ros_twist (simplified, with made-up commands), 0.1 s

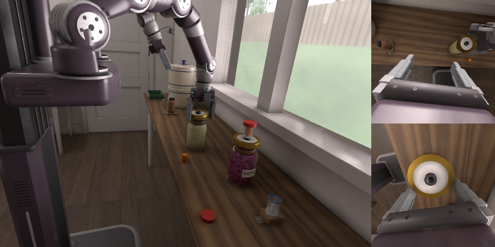R 485 47 913, -1 1 -100, 100 0 -1, 94. L 386 275 1101, 46 -8 -89, -17 -98 0, 94. Base. Camera 123 -784 1219, 31 88 -35, 95 -31 7

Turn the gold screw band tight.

right_twist: {linear: {x: 0.048, y: 0.017, z: 0.002}, angular: {x: 0.02, y: -0.04, z: 1.98}}
right_gripper: {position: 0.094}
left_twist: {linear: {x: 0.000, y: 0.000, z: 0.000}, angular: {x: 0.00, y: 0.00, z: 0.00}}
left_gripper: {position: 0.094}
cmd_vel: {linear: {x: 0.000, y: 0.000}, angular: {z: 0.00}}
